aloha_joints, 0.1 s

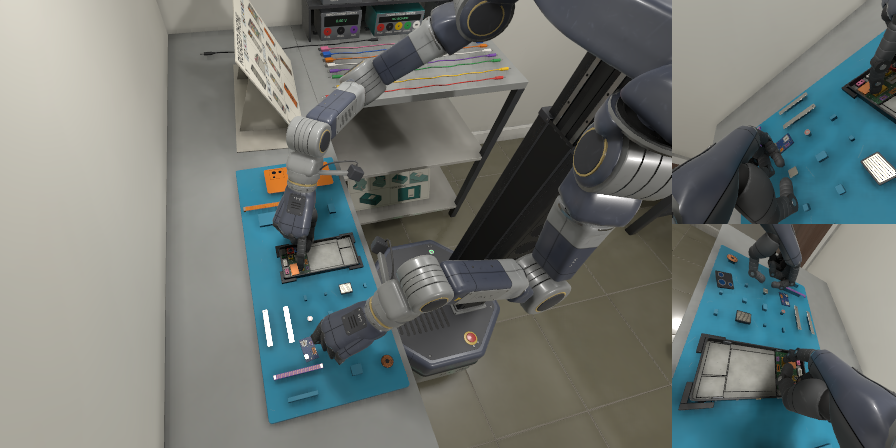R joints 21 46 -69 82 49 -70 -11, 481 12 828, -6 -10 -99, 49 86 -12, 0, tips 33 78 94, 30 113 120, 5 40 64, -10 37 59, -22 38 55. L joints 69 9 -63 109 8 -76 0, 458 247 826, 0 0 -100, -100 -5 0, 6, tips 18 -32 106, 18 -63 108, 7 -43 74, -10 -40 66, -21 -39 60. Torso joints 577. Base. Camera 553 448 1518, -18 -55 -82, -97 24 5
[1.198, 0.149, -1.106, 1.903, 0.142, -1.324, 0.006, 0.06, 0.018, -0.032, 0.106, 0.018, -0.063, 0.108, 0.007, -0.043, 0.074, -0.010, -0.040, 0.066, -0.021, -0.039, 0.060, 0.362, 0.805, -1.211, 1.439, 0.858, -1.217, -0.198, 0.00, 0.033, 0.078, 0.094, 0.030, 0.113, 0.120, 0.005, 0.040, 0.064, -0.010, 0.037, 0.059, -0.022, 0.038, 0.055, 0.577, 0.000, 0.000, 0.000]

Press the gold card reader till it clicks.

[1.191, 0.133, -1.115, 1.890, 0.125, -1.301, 0.005, 0.07, 0.018, -0.032, 0.106, 0.018, -0.063, 0.108, 0.007, -0.043, 0.073, -0.010, -0.040, 0.066, -0.021, -0.040, 0.059, 0.323, 0.863, -1.223, 1.426, 0.870, -1.287, -0.145, 0.00, 0.033, 0.078, 0.095, 0.029, 0.110, 0.122, 0.005, 0.040, 0.064, -0.010, 0.037, 0.059, -0.022, 0.037, 0.055, 0.576, 0.000, 0.000, 0.000]
